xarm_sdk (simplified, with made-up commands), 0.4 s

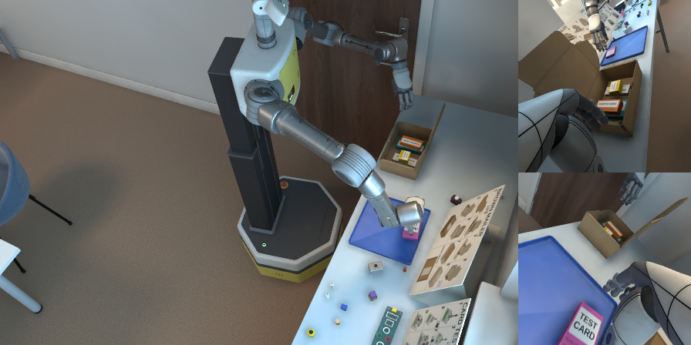R 625 -257 859, 10 -1 -100, 3 100 -1, 102, tips 9 -8 134, 25 110 136, 7 110 135, -12 110 131. L 498 298 916, 0 0 -100, -49 87 0, 75, tips 11 -5 134, 25 -96 136, 7 -97 135, -11 -97 131. Base. Camera 620 -1324 2587, -29 54 -79, 94 29 -15
right.set_servo_cartesian([624.7, -257.0, 859.4, -179.6, 5.6, 178.1])
right.set_gripper_position(835)
right.move_thumb(9.0, -8.1, 133.6)
right.move_index(24.7, 109.7, 135.6)
right.move_middle(6.8, 110.4, 135.1)
right.move_ring(-11.8, 110.1, 131.4)
left.set_servo_cartesian([498.1, 297.9, 916.5, 179.9, 0.0, -150.4])
left.set_gripper_position(616)
left.move_thumb(11.1, -5.2, 134.2)
left.move_index(25.3, -96.4, 135.6)
left.move_middle(6.8, -96.9, 135.4)
left.move_ring(-11.5, -97.0, 131.0)
base.move(0.0, 0.0, 0.0)

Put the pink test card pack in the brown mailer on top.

right.set_servo_cartesian([625.2, -257.7, 832.8, -179.6, 5.7, 178.0])
right.set_gripper_position(837)
right.move_thumb(9.4, -8.3, 133.1)
right.move_index(24.8, 109.6, 135.3)
right.move_middle(6.8, 109.6, 135.5)
right.move_ring(-11.8, 109.5, 131.3)
left.set_servo_cartesian([498.1, 297.7, 916.6, 179.9, 0.0, -150.4])
left.set_gripper_position(618)
left.move_thumb(11.3, -5.8, 134.2)
left.move_index(25.3, -96.1, 135.6)
left.move_middle(6.8, -96.5, 135.4)
left.move_ring(-11.5, -96.9, 131.0)
